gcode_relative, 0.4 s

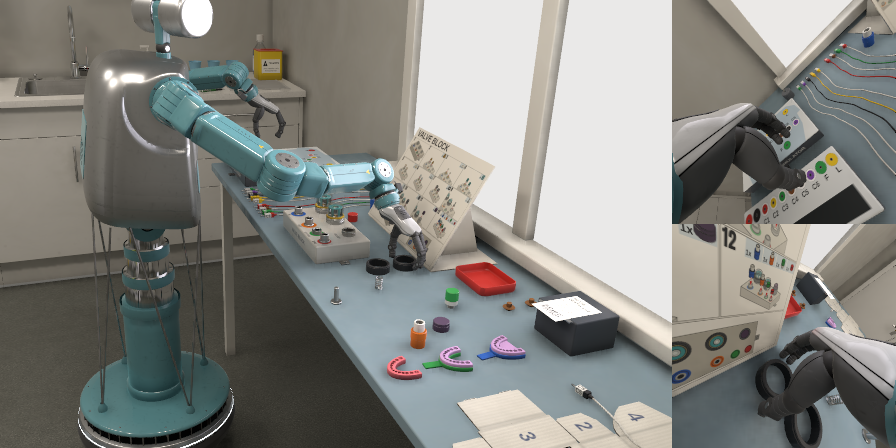R 579 -470 23, 0 0 -100, 33 -94 0, 72, tips 15 3 125, 24 90 126, 7 90 126. L 451 310 165, 0 0 -100, -100 0 0, 54, tips 15 -12 124, 24 -81 125, 6 -81 125. Base. Camera -185 -1861 716, 36 86 -36, 93 -37 3

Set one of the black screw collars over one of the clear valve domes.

T1 G91 G1 X0.2 Y0.1 Z-4.7 A0.0 B0.0 C0.0 S70.9
T1 M100 (thumb) 0.1 1.4 0.0
T1 M100 (index) 0.0 -2.1 0.0
T1 M100 (middle) 0.0 -2.6 0.0
T2 G91 G1 X0.0 Y0.0 Z0.0 A0.0 B0.0 C0.0 S53.9
